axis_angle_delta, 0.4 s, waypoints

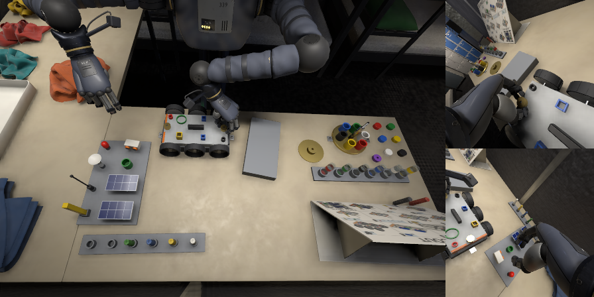R 481 -291 243, 0 0 -100, 91 42 0, 25, tips 15 27 124, 24 67 125, 6 67 125, -10 40 66, -21 39 59. L 448 42 78, 0 -1 -100, -51 -86 1, 24, tips 15 -28 125, 24 -67 125, 6 -67 125, -10 -41 66, -22 -39 59. Base. Camera 883 -7 744, -46 6 -89, 1 100 6

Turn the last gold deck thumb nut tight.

right position: 0.0 0.0 0.0; rotation: -0.46 -0.04 0.89 0.2; gripper: 2.5; thumb: 0.0 0.0 0.0; index: 0.0 -0.1 0.0; middle: 0.0 0.0 0.0; ring: 0.0 0.0 0.0; little: 0.0 0.0 0.0
left position: 0.0 0.0 0.1; rotation: 0.05 0.00 1.00 7.0; gripper: 0.6; thumb: 0.1 -1.1 -0.3; index: -0.1 0.4 -0.1; middle: 0.0 0.4 -0.1; ring: 0.0 0.0 -0.3; little: 0.1 0.0 -0.3
